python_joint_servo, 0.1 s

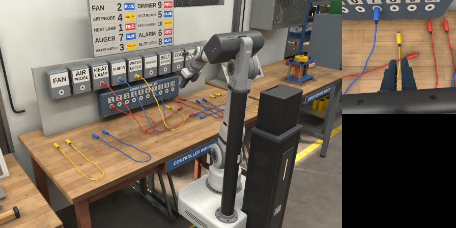R joints 24 -13 114 20 50 -37, 471 -122 163, 56 4 -83, 7 -100 0, 7. Torso joints 213. Base. Camera -616 932 661, 68 -61 -40, -67 -75 1
arm.servo_j([0.427, -0.232, 1.991, 0.351, 0.879, -0.651])
arm.gripper.move(0.007)
torso.move(0.213)
base.move(0.000, 0.000, 0.000)

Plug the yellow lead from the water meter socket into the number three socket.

arm.servo_j([0.422, -0.220, 1.998, 0.355, 0.860, -0.653])
arm.gripper.move(0.030)
